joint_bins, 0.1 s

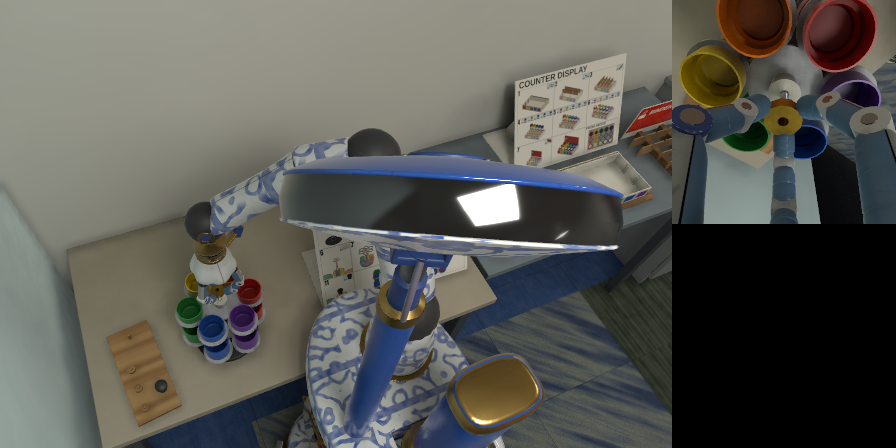R joints -8 25 54 114 -25 53 -115, 302 324 223, 0 2 -100, -98 -17 0, 24, tips 0 -20 146, 16 10 146, -17 10 147. Torso joints 582. Base. Camera -292 381 1298, 51 -28 -82, -39 -92 7

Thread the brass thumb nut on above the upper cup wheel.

132 131 133 129 125 127 111 15 128 128 128 128 128 128 128 128 128 128 128 128 128
